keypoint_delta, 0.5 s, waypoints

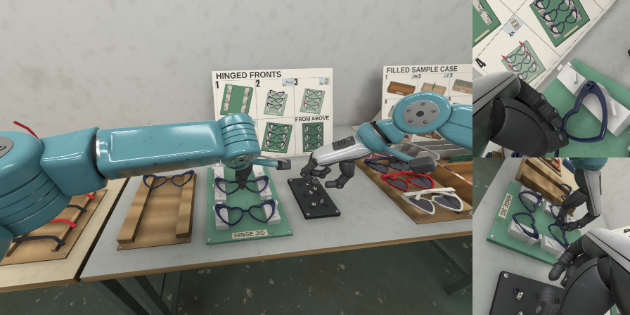R 204 318 314, 0 100 0, -95 0 31, 4, tips 18 33 106, 18 61 108, 6 44 75. L 16 350 360, 0 100 0, 1 0 -100, 5, tips 16 -37 124, 21 -56 126, 4 -59 126. Base. Camera 393, 0 60 80, 100 0 0

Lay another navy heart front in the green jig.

R500500500505500499496500501t500500500i500500500m500500500 L500514494500500514498499503t499493498i500504498m500504499 B500500500
